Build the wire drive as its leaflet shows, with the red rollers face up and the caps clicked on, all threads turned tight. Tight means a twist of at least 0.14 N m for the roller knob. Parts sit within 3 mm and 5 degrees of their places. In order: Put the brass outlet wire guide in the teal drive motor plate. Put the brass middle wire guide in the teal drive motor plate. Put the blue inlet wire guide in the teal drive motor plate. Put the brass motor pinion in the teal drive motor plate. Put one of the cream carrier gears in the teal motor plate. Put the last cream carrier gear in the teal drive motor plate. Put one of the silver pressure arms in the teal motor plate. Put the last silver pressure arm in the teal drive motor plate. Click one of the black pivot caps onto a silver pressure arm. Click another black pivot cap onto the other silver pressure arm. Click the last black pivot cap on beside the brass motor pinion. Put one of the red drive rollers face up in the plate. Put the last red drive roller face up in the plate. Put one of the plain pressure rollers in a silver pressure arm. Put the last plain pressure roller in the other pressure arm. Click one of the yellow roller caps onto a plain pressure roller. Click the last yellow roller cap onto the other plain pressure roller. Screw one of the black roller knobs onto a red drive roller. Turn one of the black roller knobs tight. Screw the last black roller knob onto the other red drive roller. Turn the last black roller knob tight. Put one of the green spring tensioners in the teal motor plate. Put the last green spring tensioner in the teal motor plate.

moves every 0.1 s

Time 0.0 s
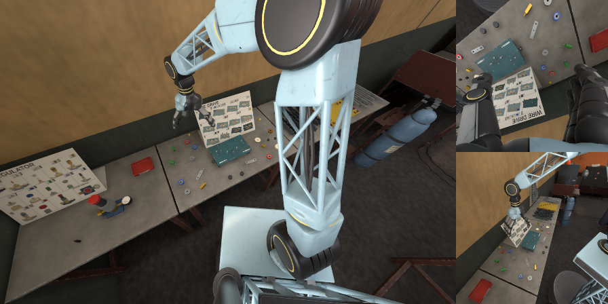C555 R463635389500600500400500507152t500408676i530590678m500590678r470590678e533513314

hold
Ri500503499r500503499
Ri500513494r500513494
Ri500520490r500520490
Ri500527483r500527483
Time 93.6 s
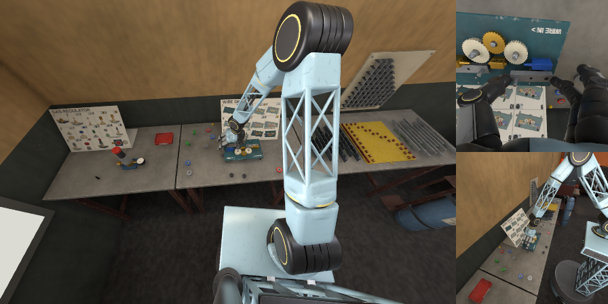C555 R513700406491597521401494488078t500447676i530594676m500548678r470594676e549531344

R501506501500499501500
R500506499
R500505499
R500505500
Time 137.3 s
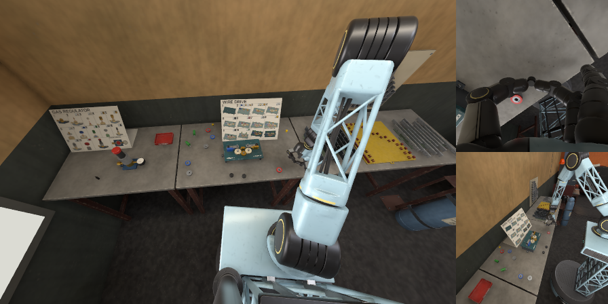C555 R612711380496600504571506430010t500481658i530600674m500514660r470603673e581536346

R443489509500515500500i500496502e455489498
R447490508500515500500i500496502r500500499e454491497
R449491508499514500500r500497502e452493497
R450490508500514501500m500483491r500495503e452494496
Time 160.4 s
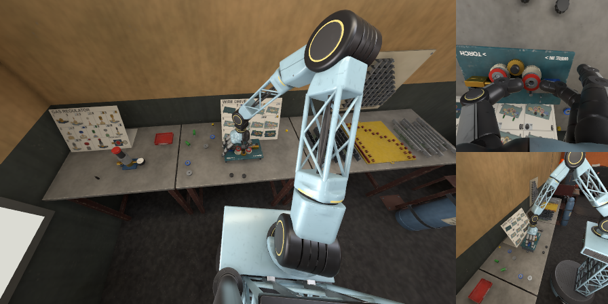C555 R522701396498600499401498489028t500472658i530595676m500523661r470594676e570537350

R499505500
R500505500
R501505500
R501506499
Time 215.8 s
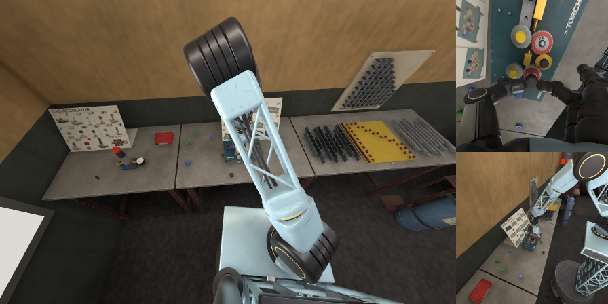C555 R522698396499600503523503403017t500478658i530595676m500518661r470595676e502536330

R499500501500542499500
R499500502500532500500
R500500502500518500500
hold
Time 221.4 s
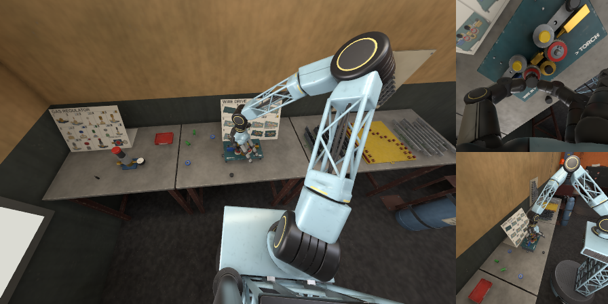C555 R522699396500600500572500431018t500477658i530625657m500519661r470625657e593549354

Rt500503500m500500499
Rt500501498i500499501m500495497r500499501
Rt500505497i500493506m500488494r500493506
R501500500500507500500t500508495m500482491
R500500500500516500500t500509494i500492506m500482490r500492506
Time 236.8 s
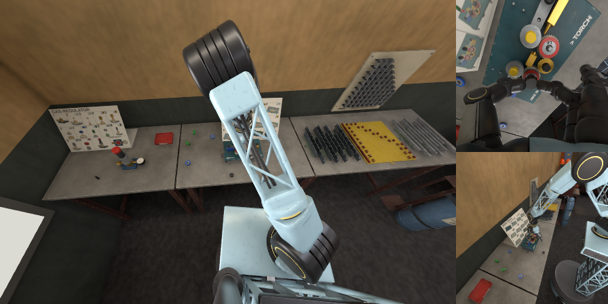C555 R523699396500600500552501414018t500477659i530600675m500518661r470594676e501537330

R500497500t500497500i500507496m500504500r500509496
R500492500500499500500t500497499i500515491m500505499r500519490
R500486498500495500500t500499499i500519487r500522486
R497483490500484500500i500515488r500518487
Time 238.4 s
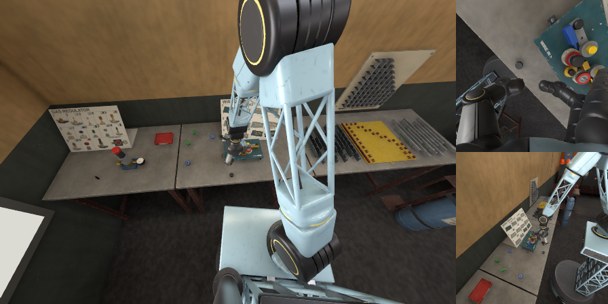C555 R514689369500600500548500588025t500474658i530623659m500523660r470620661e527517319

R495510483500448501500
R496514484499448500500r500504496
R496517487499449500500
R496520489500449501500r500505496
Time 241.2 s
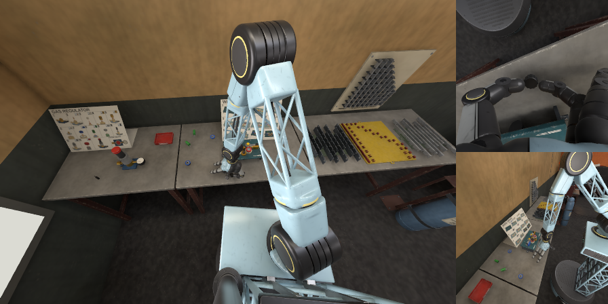C555 R511721359500600499406500533023t500475658i530622660m500522660r470623658e524538344

Rt500505500
Rt500504500i500503497m500495500
Rt500499500m500499500
Rt500502498i500502498m500494497r500499500
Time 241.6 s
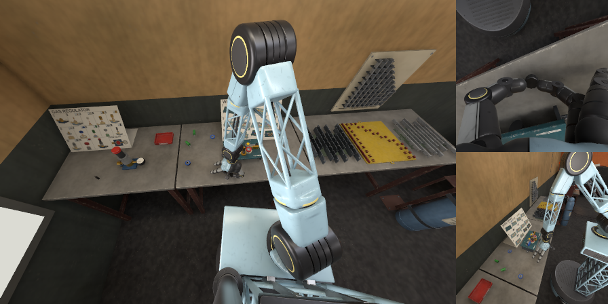C555 R511721359500600499406500533018t500477658i530621660m500519660r470623658e524538344

Rt500505496i500498501m500490494r500496503
Rt500508495i500494504m500487493r500493506
R501499500i500493505r500494505
R501493500500499500500t500509495i500496503m500486493r500495504
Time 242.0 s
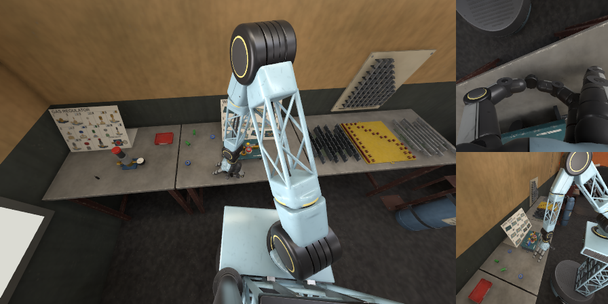C555 R511720359500600499406500533018t500477658i530609669m500518660r470614666e524538344

R502485502500497500500i500499501r500495503
R507478509500488500500i500501500r500496503
R513476518500478500500r500497502
R517478522500471500500r500495503e540488498
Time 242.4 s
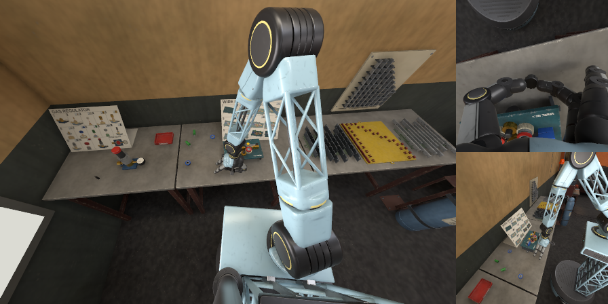C555 R514712364500600500401500512018t500477658i530608670m500518660r470609670e534532342

R517482522500469500500i500497502r500498501
R516485521500467500500i500496503r500498501
R516486522500465500500i500496502r500497502
R517486522500463501500i500499500r500496502
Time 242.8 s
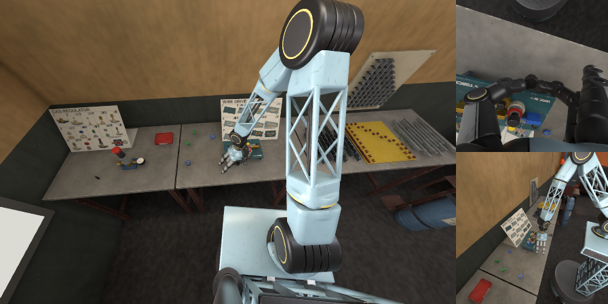C555 R521705373501600500407501462018t500477658i530604673m500518660r470605672e551529342

R516486521500462501500
R516487521500461500500i500497501
R516487522500461500500i500495503r500497501
R517488522500461500500i500494503r500496502
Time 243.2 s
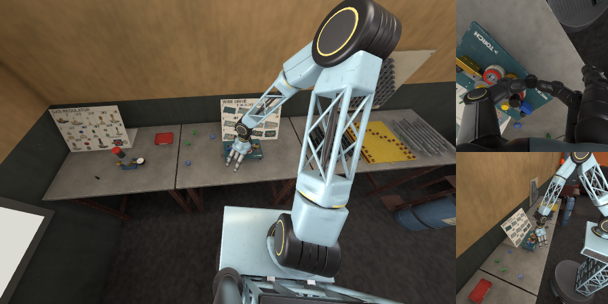C555 R528699382501600500442500418018t500477658i530601674m500518660r470600674e571531343

R518488524500461501500
R519487525500461501500r500496502
R521487527500463500500i500497501r500497501
R520491526500470500500
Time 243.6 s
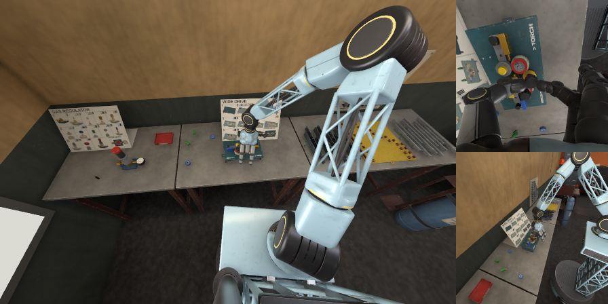C555 R536694393501600500494500400018t500477658i530597676m500518660r470596676e589535343

R518497523500477500500i500497501r500498501
R511504515500487500500
R504508507500495500500
R500507501
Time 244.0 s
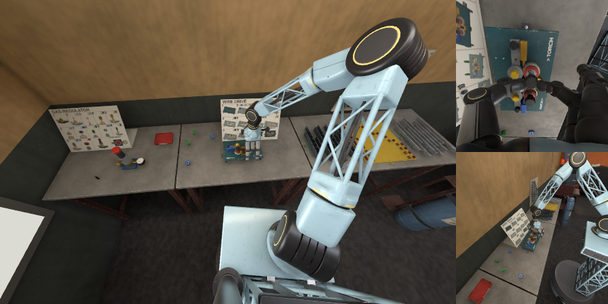C555 R540696398500600499511499401018t500477658i530594676m500518660r470595677e596540346

R500504500501500500500
hold
hold
hold
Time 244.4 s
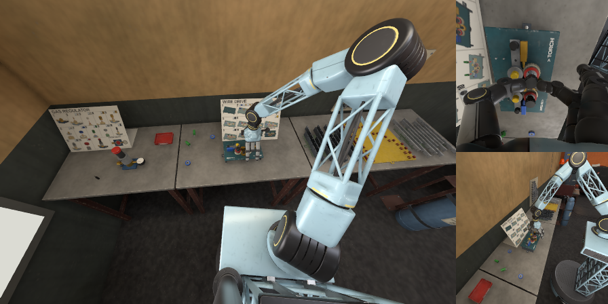C555 R540696398500600500510500401018t500477658i530594676m500518660r470595677e596540346

R500501500
R500503500501500500500
R500505500
R500505499
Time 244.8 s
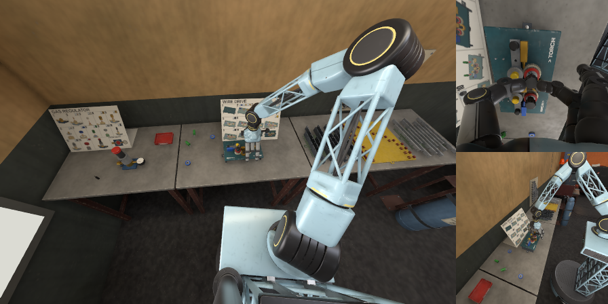C555 R540698398500600501510501401018t500477658i530594676m500518660r470595677e595541346

R501505500
R501505500
R500500500
hold
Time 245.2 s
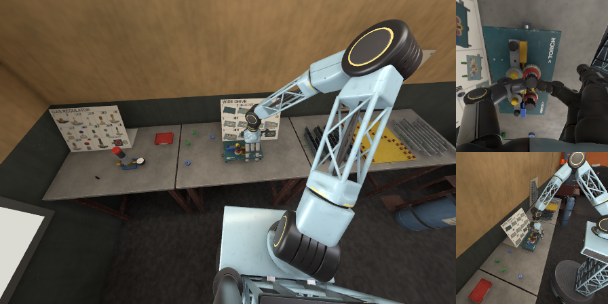C555 R540699398500600501510501401018t500478658i530594676m500519660r470595677e595541347

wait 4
R501500501
Rt500511495m500483491
R501500501500501500500m500482491
R501501500500509500500
R500501500500519500500t500511494
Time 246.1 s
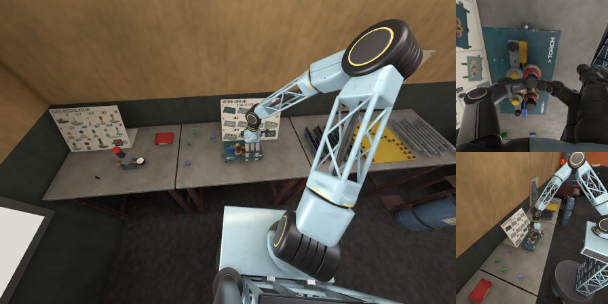C555 R540698398500600501506501400018t500478658i530594676m500519660r470595677e594541347

R500501500500533500500
R500501501500543500500
R499501501500549500500
R499501501500552499500
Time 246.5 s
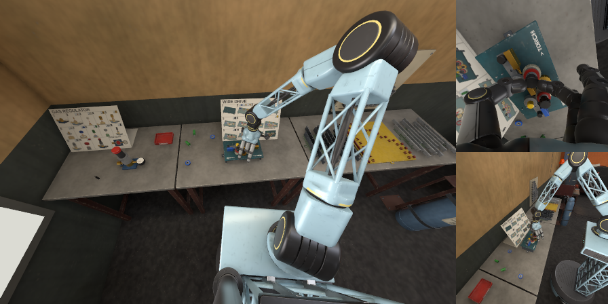C555 R540698398500600501451501413018t500478658i530594676m500519660r470595677e586537346

R499501502500554499500
R499501502500555499500
R499501502500555500500
R500501503500555500500
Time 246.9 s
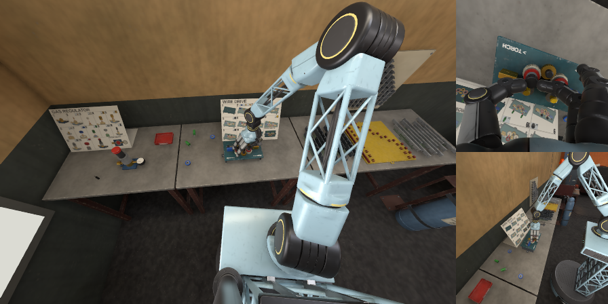C555 R540699398501600500404501473018t500478658i530594676m500519660r470595677e573533345

R500501503500556499500
R500501504500558499500
R500501504500558499500
R501501504501558500500
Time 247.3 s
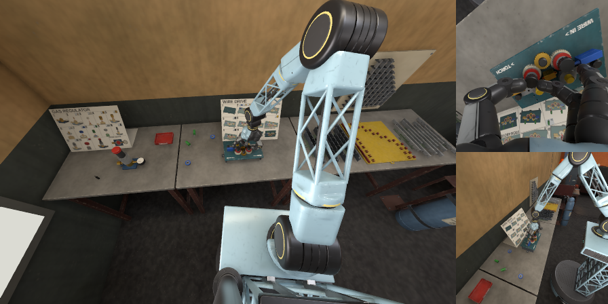C555 R540699399501600498415502552018t500478658i530594676m500519660r470595677e562531344

R501501504501559499500
R502501504500559499500
R502501504500559500500
R503501503501558500500
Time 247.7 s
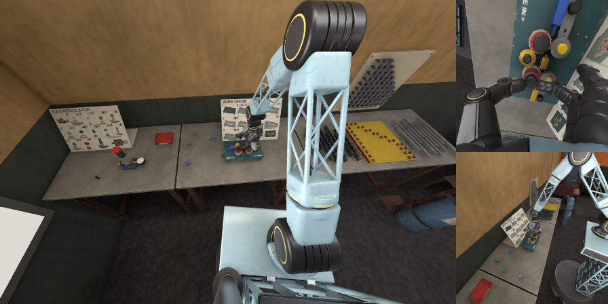C555 R540699399500600498483502598017t500477658i530594676m500518660r470595677e551530343

R503501503501558499500
R503501502500559499500
R503501502500559500500
R503501502501559499500
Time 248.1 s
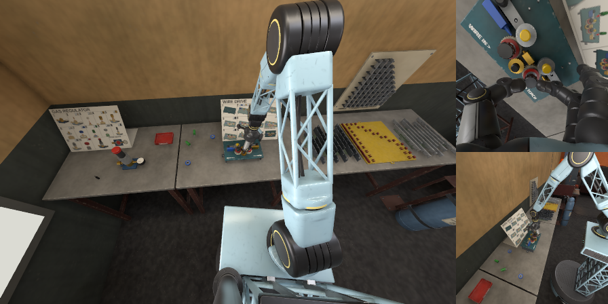C555 R540699399498600498562502578017t500477658i530594676m500517660r470595677e541530341

R503501501501558499500
R502501501500558499500
R502501501500558499500
R502501501500558499500
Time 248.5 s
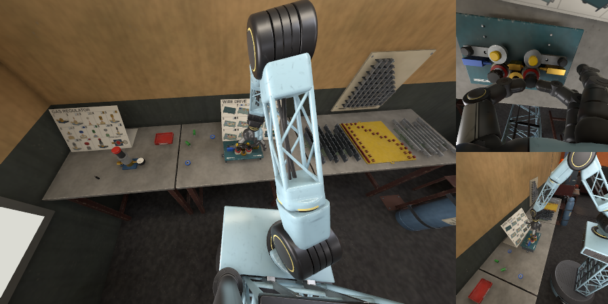C555 R540699398498600499600502506017t500476658i530594676m500517661r470595677e529531339

R501501501501557499500
R501501501500555499500
R501501501500553499500
R501501502500552499500
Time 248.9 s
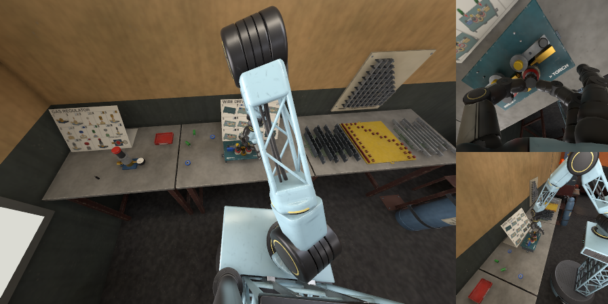C555 R540699398499600501574501433017t500477658i530594676m500517661r470595677e517534337

R501501502500552499500
R501501502500551499500
R501501502500550500500
R501501502500546500500
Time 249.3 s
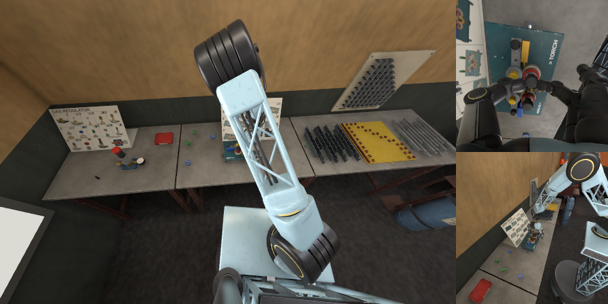C555 R540699398500600501510501400017t500478658i530594676m500518661r470595677e505539335

R501501502500538500500
R501501502500528499500
R501501502501515499500m500481489
hold
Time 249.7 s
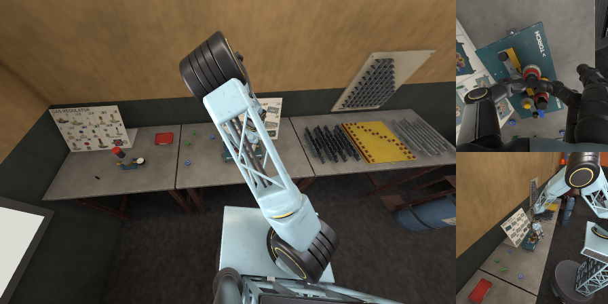C555 R540699398501600501469501405017t500478658i530594676m500519661r470595677e498542334

R502501501500501500500
hold
hold
R501501501500499500500t500507496m500487493
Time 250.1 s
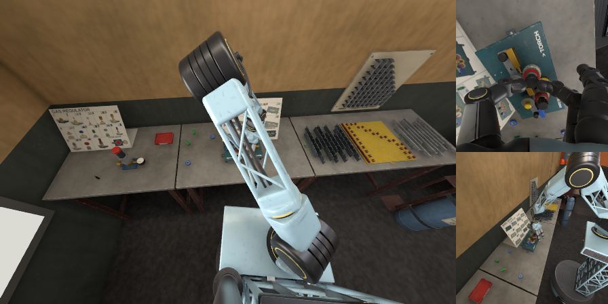C555 R540699398501600501468501405017t500478658i530594676m500519661r470595677e498543334

R501500501500497500500t500502499m500497499
R501500501500494500500t500499500m500501500
R502500501501489500500
R502500501501478500500t500498500m500501500
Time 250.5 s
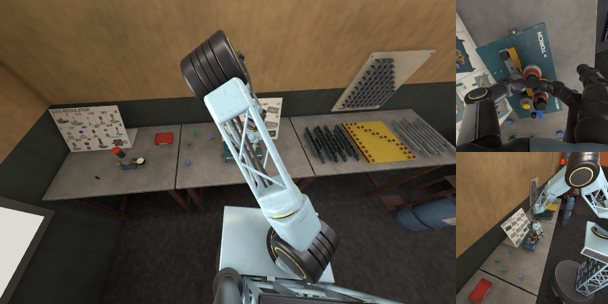C555 R540699398501600501476501403019t500478658i530594676m500520661r470595677e499542334

R501500500500466500500t500498500m500501500
R501500500499457500500t500495500m500503500
R501500500500452500500t500495500i500513494m500505499r500512493
R501499500500450501500i500520489m500504499r500517491
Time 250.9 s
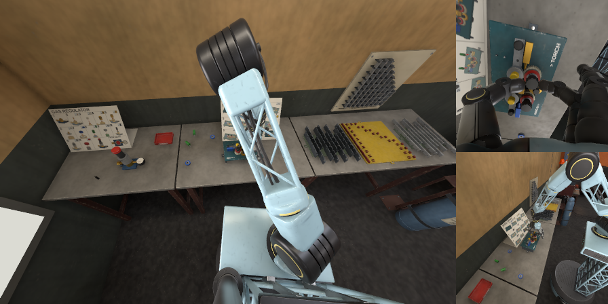C555 R541699398500600501534501406026t500474658i530597675m500523661r470597676e509537336

R501500500500448501500t500498500i500522486r500517490
R501500501500447500500r500516489
R500500501500446500500i500511491r500512491
R500499501500446500500i500507494r500510492
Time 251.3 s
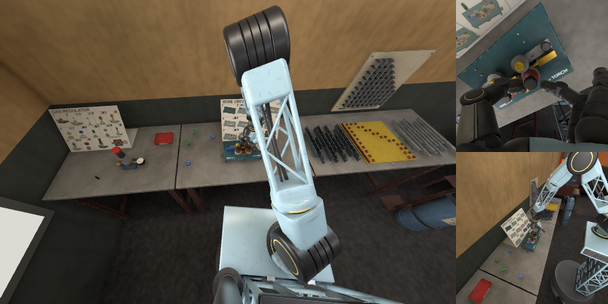C555 R541699399500600501590501456030t500472658i530619661m500525660r470619662e521533338

R501500501499445501500i500505496
R500500501499443501500i500503498r500502498
R500499501500443501500r500503498
R499499501500443501500r500503497
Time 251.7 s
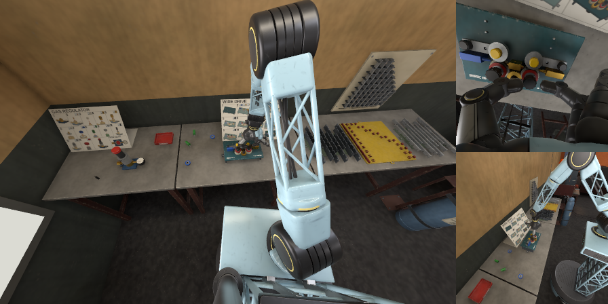C555 R541699399499600500593501537030t500472658i530625657m500525660r470623659e533530340

R499500501500442500500t500501500r500502498
R499500501500440500500
R499500500500440501500
R500499500500440501500
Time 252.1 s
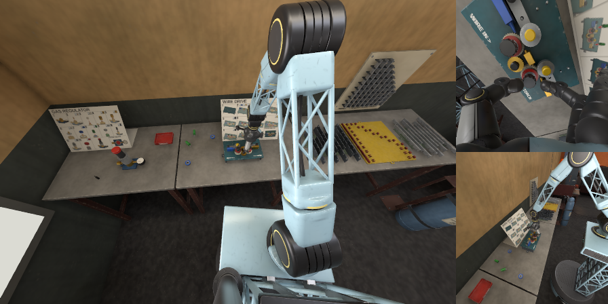C555 R540699399500600499532501595029t500473658i530624657m500525660r470625657e545530342

R500500500500440501500
R498500500500440500500
R499500499500440500500
R499500499499440500500
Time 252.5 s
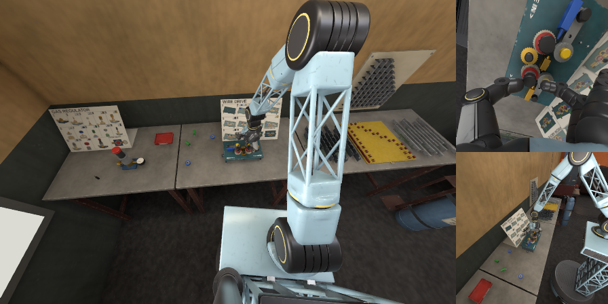C555 R540699399501600499446501584029t500473658i530624657m500525660r470625657e555530343

R500500499499441500500
R499500499500443501500
R499500498500443501500
R500500498500443500500
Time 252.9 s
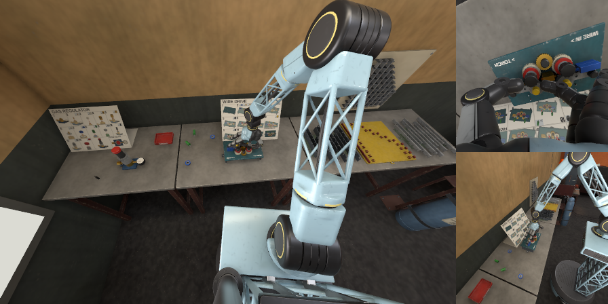C555 R540699399501600500401501515029t500473658i530624657m500525660r470625657e567531345

R501500499500444500500
R501500499500445501500
R501500499500446501500
R501501499500447500500
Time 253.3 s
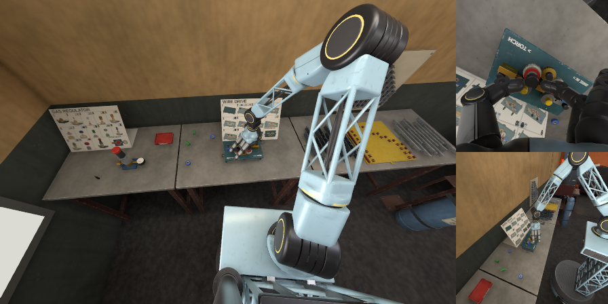C555 R540699398501600501422501438029t500473658i530624657m500525660r470625657e579534346

R500500499500448500500
R501500499500450501500
R502500499500451501500
R501500500500452500500
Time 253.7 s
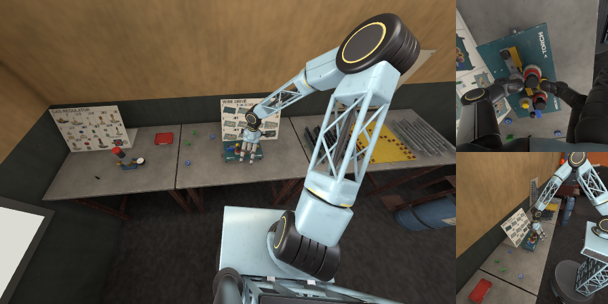C555 R540699398500600501485501401029t500473658i530624657m500525660r470625657e591539347

R500500500500453500500
R501500500500456500500
R502501500500462501500
R500501500500471501500
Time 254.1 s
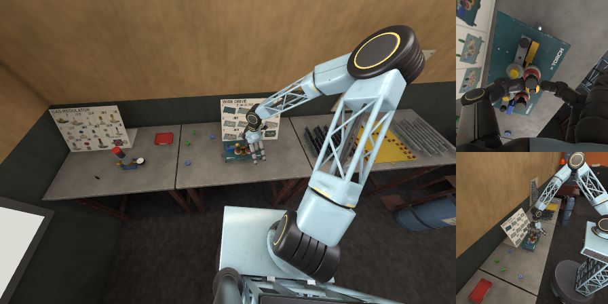C555 R541699398500600501547501412029t500473658i530624657m500525660r470625657e601545347

R500500500500484500500
hold
hold
hold
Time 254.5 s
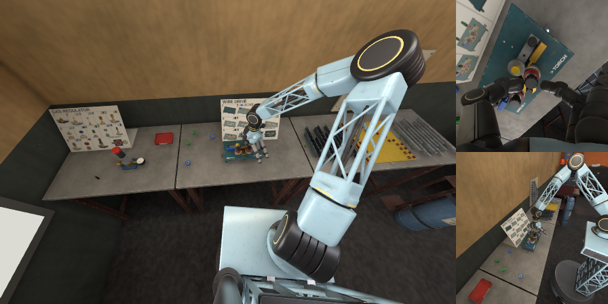C555 R541699398500600501559501419029t500473658i530624657m500525660r470625657e603546347

R499501499t500503500m500496500
R499501499499500500500t500505500m500495500
Rm500495500
R500500500m500495500
